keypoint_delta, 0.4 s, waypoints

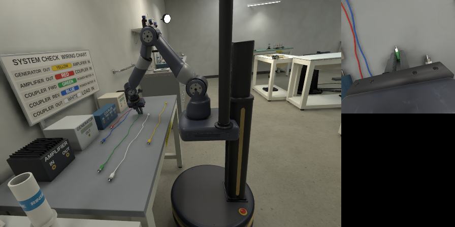R -267 429 1124, 6 89 44, 99 0 -13, 13. Base. Camera 444, -4 38 92, 99 10 0

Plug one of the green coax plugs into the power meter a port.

R500457505499499498475499506 B500500500
